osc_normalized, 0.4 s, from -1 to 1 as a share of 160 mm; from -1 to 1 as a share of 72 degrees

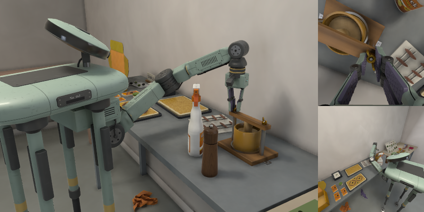R 636 -369 177, 0 0 -100, -14 99 0, 17. Base. Camera -462 -1008 621, 67 67 -33, 70 -71 -3

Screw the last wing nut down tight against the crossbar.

[-0.002, 0.006, -0.001, -0.005, 0.007, -0.669, 0.88, 0.000, 0.000, 0.000]
